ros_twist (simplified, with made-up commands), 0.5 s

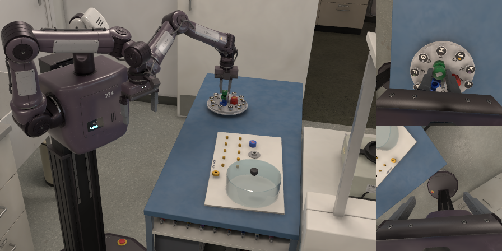R 305 37 1217, 0 0 -100, 0 -100 0, 110. L 51 773 961, 0 0 -100, 73 68 0, 28. Base. Camera 1333 -785 1952, -60 61 -51, 71 71 1

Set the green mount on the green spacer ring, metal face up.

right_twist: {linear: {x: 0.000, y: 0.000, z: 0.000}, angular: {x: 0.00, y: 0.00, z: 0.00}}
right_gripper: {position: 0.110}
left_twist: {linear: {x: -0.001, y: 0.002, z: -0.027}, angular: {x: 0.00, y: 0.00, z: 0.00}}
left_gripper: {position: 0.000}
cmd_vel: {linear: {x: 0.000, y: 0.000}, angular: {z: 0.000}}
